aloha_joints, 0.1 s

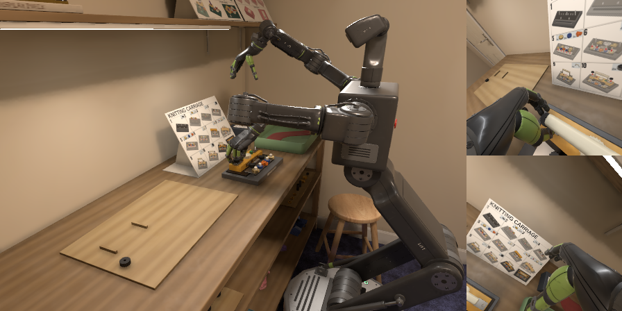R joints 114 35 -77 81 -101 93 -135, 563 -179 384, 0 0 -100, 100 0 0, 96, tips 15 -12 123, 21 106 124, 4 106 125, -13 107 122, -28 104 102. L joints 96 15 -107 104 61 -97 146, 492 51 80, 16 -13 -98, -62 -79 0, 29, tips 15 -25 125, 24 -69 126, 6 -69 125, -10 -40 66, -21 -39 60. Torso joints 364. Base. Camera -41 1133 574, 42 -83 -37, -89 -45 -1
[1.681, 0.264, -1.867, 1.815, 1.066, -1.689, 2.553, 0.30, 0.015, -0.025, 0.125, 0.024, -0.069, 0.126, 0.006, -0.069, 0.125, -0.010, -0.040, 0.066, -0.021, -0.039, 0.060, 1.991, 0.609, -1.350, 1.415, -1.769, 1.629, -2.363, 1.00, 0.015, -0.012, 0.123, 0.021, 0.106, 0.124, 0.004, 0.106, 0.125, -0.013, 0.107, 0.122, -0.028, 0.104, 0.102, 0.364, 0.000, 0.000, 0.000]

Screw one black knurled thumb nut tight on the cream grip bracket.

[1.681, 0.264, -1.866, 1.815, 1.066, -1.689, 2.552, 0.23, 0.015, -0.029, 0.124, 0.024, -0.067, 0.126, 0.006, -0.068, 0.125, -0.010, -0.041, 0.065, -0.021, -0.039, 0.060, 1.991, 0.610, -1.350, 1.415, -1.769, 1.629, -2.363, 1.00, 0.015, -0.012, 0.123, 0.021, 0.106, 0.124, 0.004, 0.106, 0.125, -0.013, 0.107, 0.122, -0.028, 0.104, 0.102, 0.364, 0.000, 0.000, 0.000]
